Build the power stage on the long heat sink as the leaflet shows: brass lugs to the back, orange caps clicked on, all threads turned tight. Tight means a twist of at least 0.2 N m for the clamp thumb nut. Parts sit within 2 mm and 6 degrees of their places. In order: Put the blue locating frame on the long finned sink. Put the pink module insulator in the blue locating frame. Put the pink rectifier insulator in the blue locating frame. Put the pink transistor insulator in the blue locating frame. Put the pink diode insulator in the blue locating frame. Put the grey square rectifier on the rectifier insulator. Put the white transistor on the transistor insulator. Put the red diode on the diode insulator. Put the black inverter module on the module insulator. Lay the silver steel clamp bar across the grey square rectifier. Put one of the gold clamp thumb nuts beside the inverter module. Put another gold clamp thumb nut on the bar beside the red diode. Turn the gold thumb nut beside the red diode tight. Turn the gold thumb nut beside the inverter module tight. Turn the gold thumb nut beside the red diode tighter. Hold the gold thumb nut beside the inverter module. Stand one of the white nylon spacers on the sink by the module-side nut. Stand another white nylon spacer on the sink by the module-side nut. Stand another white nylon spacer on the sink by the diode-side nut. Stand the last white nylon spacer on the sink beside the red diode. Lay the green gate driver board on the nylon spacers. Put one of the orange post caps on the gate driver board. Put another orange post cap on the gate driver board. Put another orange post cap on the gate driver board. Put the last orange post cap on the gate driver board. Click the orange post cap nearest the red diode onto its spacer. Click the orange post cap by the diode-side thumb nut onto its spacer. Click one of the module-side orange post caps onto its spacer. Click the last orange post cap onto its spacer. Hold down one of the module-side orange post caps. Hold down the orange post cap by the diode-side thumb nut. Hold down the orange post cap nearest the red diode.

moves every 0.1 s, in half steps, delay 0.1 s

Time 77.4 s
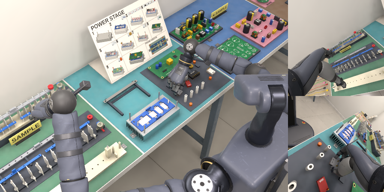C548 R542830552500600500444500417016t515526624i515569625m506544574r490540566l478539559e620783534 L427746439500600500578500437096t515512623i521394624m504394625r487393622l472396602e462745361

Rt500501500i500498500
Rt500503499i500497499m501500499r500500499
Rt501508498i501492498m501500497r500500497l500500498
Rt501509498i501491498l501500497
R500492500t500509498i501491498m500500497r500500497
R500480500m500500497r500500497l501501498
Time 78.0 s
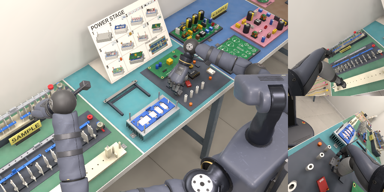C548 R542830552500600500444500417013t515527624i515567625m507544571r490540564l479539557e620782535 L427746439500600500578500437096t515512623i521394624m504394625r487393622l472396602e462745361

R500464498500502502500m500500497r500500497l501500498
R498448492t501509498m500500497r500500497l500500498
R489434482499504504500
R476426467499508506500m500500497r500500497l500500498e506478509
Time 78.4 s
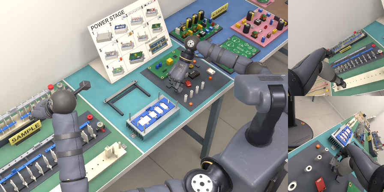C548 R542821551499600501443500418013t515528624i515567625m507544568r490540560l479540555e621780536 L427746439500600500578500437096t515512623i521394624m504394625r487393622l472396602e462745361

R464434451499510506500e504480507
R454450437499510506500m500500497r500501497l500501498
R445470427498510507500
R442486423498510509500
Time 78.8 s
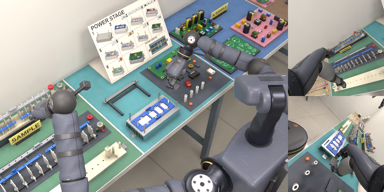C548 R533809540494600501437497422013t515528624i515567625m507544565r491541557l479540552e620778536 L427746439500600500578500437096t515512623i521394624m504394625r487393622l472396602e462745361

R442496423500510508500m500501498r499501499l500501499
R442500421500510508500
R444504423500510508500
R448510428500510508500r500502499
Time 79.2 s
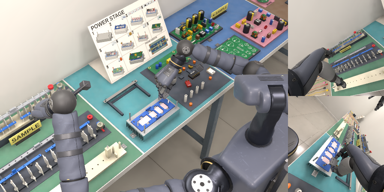C548 R521808523489599501432493427013t515528624i515567625m507545563r490542556l478542551e615781534 L427746439500600500578500437096t515512623i521394624m504394625r487393622l472396602e462745361

R454516439499508506500
R466526455
R479530472e488512493
R491528488e497506497
